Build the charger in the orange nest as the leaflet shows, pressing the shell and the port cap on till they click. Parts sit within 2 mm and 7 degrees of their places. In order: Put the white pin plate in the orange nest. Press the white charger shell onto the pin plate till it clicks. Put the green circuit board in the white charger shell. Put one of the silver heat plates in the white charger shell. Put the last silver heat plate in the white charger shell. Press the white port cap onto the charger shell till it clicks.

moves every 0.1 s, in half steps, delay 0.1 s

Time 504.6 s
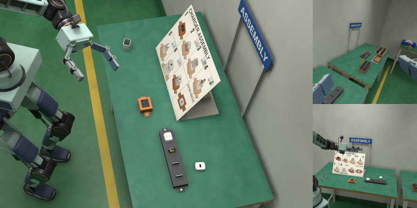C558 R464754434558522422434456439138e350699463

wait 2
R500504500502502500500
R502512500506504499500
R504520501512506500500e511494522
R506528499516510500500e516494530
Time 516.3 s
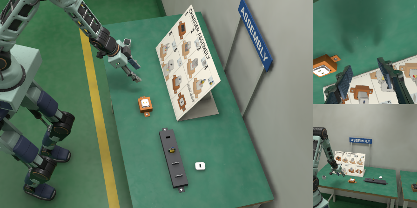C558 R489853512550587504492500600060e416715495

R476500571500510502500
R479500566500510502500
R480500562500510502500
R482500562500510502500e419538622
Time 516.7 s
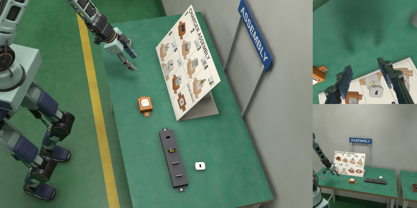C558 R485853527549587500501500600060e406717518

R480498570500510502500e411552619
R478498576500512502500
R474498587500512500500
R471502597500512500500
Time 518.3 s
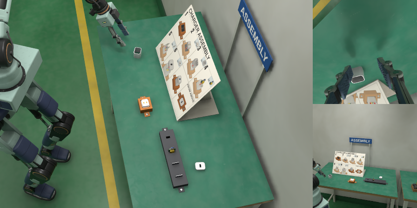C558 R473857565546588492518500598060e368749561

R516472488
R536470471
R557478455e548486488
R565494450500502500500
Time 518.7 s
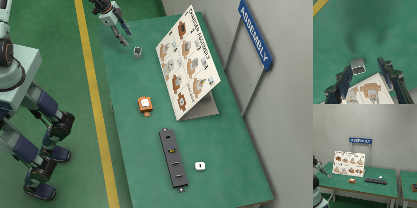C558 R479852560546588492518500598060e371746559

R558508455
R538520471
R518522484
R505516495
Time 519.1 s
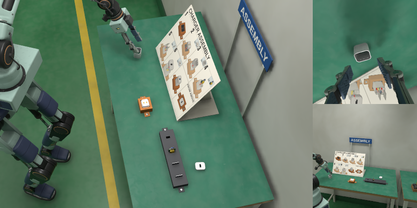C558 R489855552546589491519500598060e382745557

hold
hold
hold
R504512501500498500500
R508524499
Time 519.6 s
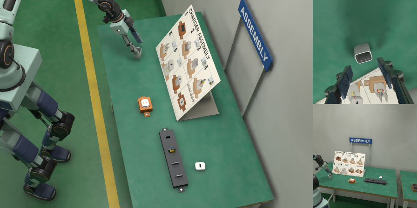C558 R490856552546588491519500598060e384746557

R506534499500498500500
R502536500
R500532500
R500526500
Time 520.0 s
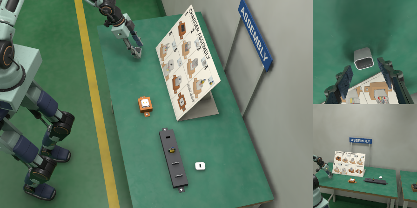C558 R491862552546588492517500599060e388749558

R500518500
R500510500
R500506500
hold
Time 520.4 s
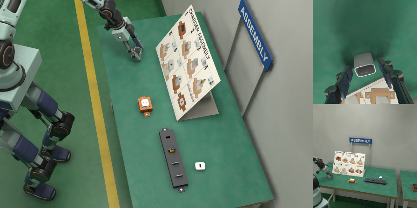C558 R491867552546588492517500599060e390751558

hold
R500498500500500500460
R500500500500500500460
R500500500500500500460
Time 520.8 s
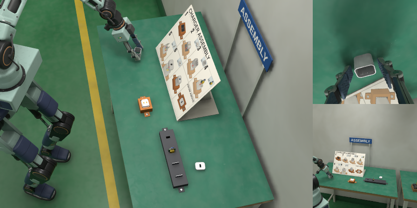C558 R491867552546588492517500599059e390751558

R500500500500500500460
R500500500500500500460
hold
hold
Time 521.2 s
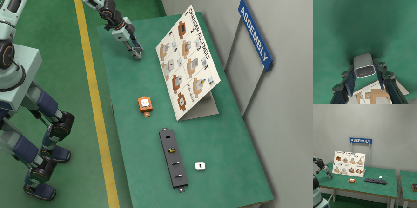C558 R491867552546588492517500599039e390751558

hold
hold
hold
R501486490500498500500
R503472476500496500500
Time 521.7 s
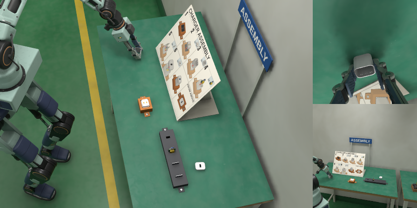C558 R491867552546588492517500599039e390751558

R507464448502494500500
R510468425500490500500e545428435
R515472407500486500500e565418408
R513478405500486500500e576418383
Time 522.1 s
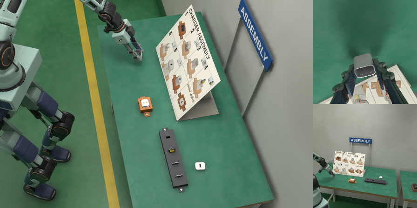C558 R492861542547588494512500599039e396739549

R513480407500486502500e578424367
R512484413500484502500e570440358
R511486417500484500500e560454355
R511484417500484500500e545464359
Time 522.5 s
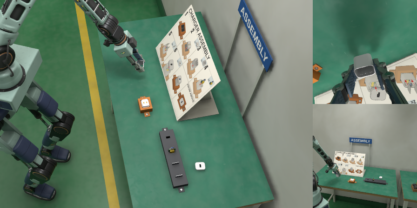C558 R494857522546589499501500600039e412723521

R513482417500484500500
R514484411500484500500
R513486401500484500500
R514488399500484502500
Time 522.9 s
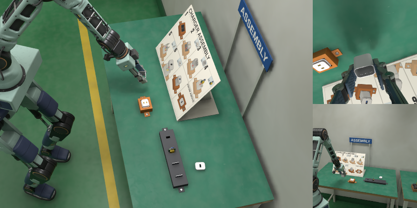C558 R497854504546589504489501599039e419717493

R513494403500486500500
R512504415500490500500
R507514436500494500500
R505522466
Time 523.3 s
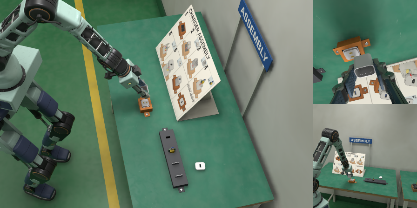C558 R499853484545589510478501597039e420717470

R502524488
R501516496
hold
hold
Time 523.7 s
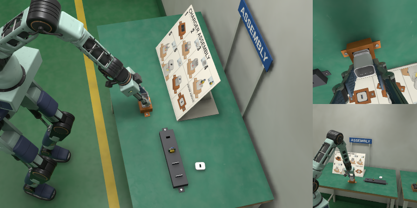C558 R499857480545589510477501597039e423720464

hold
R500502498
R502506498
R502508498
R502510500
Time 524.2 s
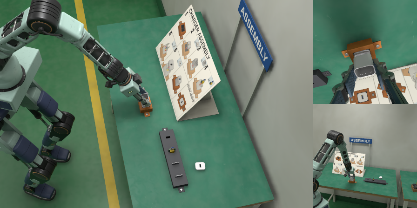C558 R500858479545589510477501597039e423721464

R500508500
R500508500
R498506500
R500506500
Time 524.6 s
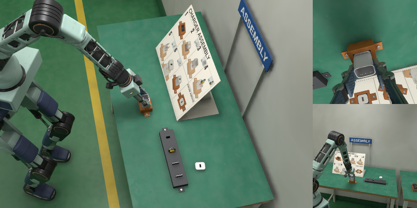C558 R500860479545589510477501597039e424722463

R500508500
R500508500
R500504500
hold
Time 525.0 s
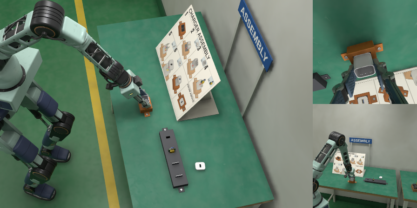C558 R500861479545589510477501597039e425723462

hold
R500506500
R500510500
R500514500
R500518500
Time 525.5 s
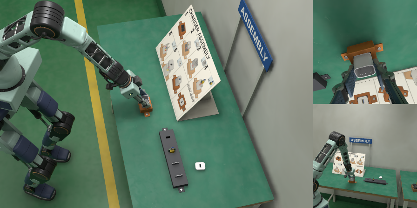C558 R500861479545589510477501597039e425723462

R500522500
R500526500
R500530500
R500532500
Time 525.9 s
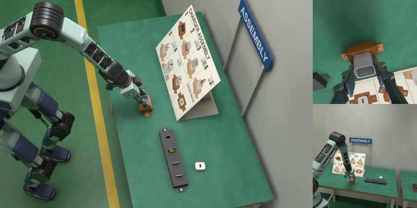C558 R500861479546588510477501597039e426724461

hold
hold
R500526500
R500522500
R500516500
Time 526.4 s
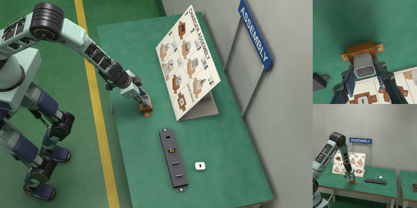C558 R500862479546588510477501597039e426724460

R500512500
R500506500
R500502500500500502511
hold
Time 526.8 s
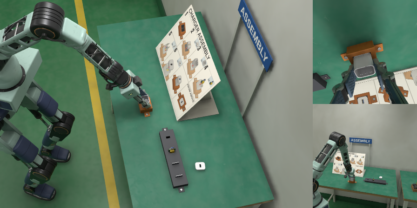C558 R500861479545589510477501597039e425724461

R500500500
hold
R500496500
R500486500
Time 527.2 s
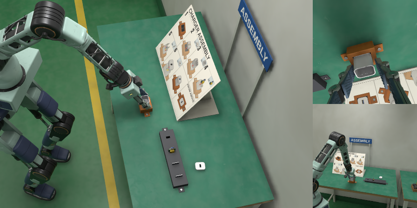C558 R500862479545589510477501597050e425724462

R500472500
R500456498
R503450490
R514456468
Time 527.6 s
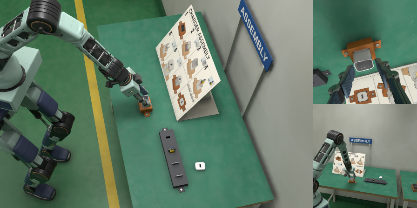C558 R500856479545589510477501597050e422720465

R528466443500498498471
R539478421
R543488409503500496500
R543494407
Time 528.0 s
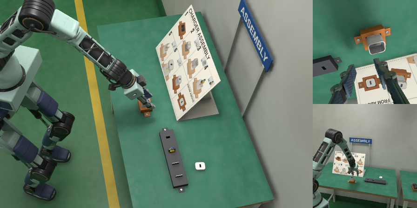C558 R505848468545589510476501597039e418717462

R543496405501500494500
R545498405501500494500
R545498407501500494500e511534451
R545500407501500494500e514536455
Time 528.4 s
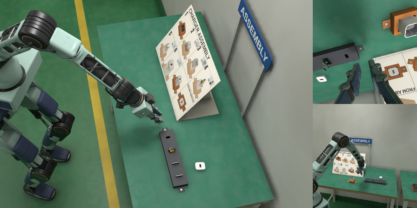C558 R514847448548587512476500597021e420723449

R543504407
R537512420501502496500
R531518434501502496500
R519524460
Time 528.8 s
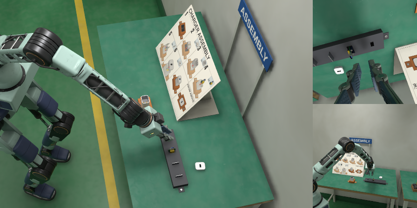C558 R523848429550586512476500597021e424732440

R509524481
R503514496
R500504498
hold
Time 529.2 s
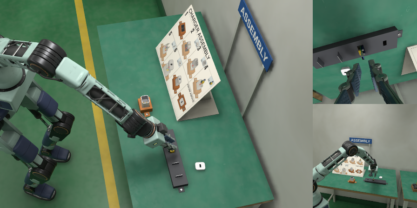C558 R526853423550585513476500597021e426738436

hold
R506510503
R512520504
R510526501
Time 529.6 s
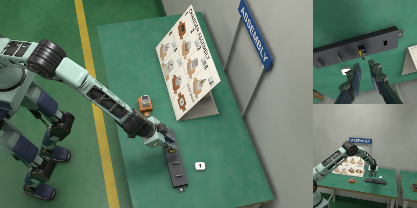C558 R526853423551585512476500597021e426738436

R504524501
R500516500
R500512500
R500506500
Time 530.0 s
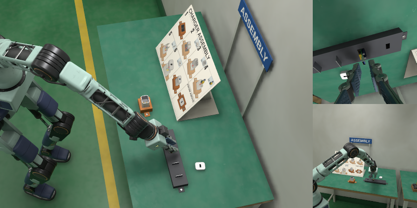C558 R528858423551585512476500597021e428742435

R500502500
R500500500500502500479
hold
hold
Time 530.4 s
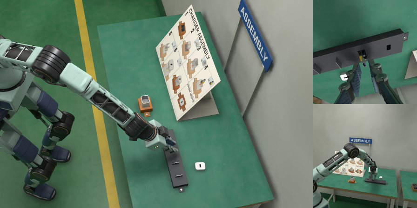C558 R528859423551585512477500597019e428742435

hold
hold
hold
hold
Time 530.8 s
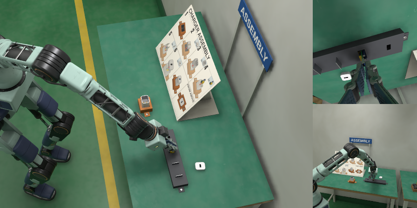C558 R528859423551585512477500597004e428742435

hold
R500490500
R498478502
R493466509
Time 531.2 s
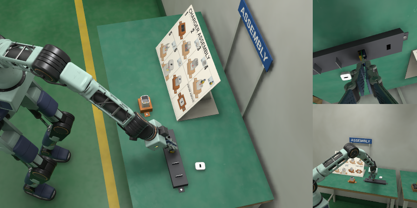C558 R528858423551585512477500597004e428742435

R487458522
R477448539
R464444556500498500500
R457446565
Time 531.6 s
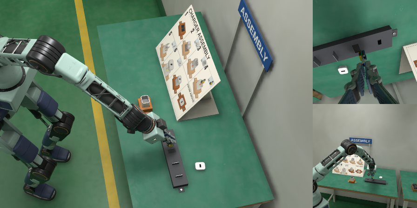C558 R525850428551585512477500597004e424734439

R456450569
R456454569
R456460569
R459472561
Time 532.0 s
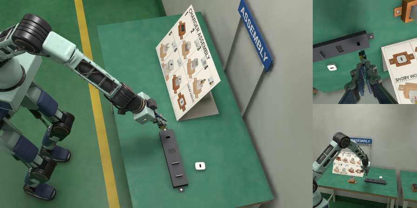C558 R515838442552585512477501597004e415720447

R467484550
R480500532
R489510519
R495510507
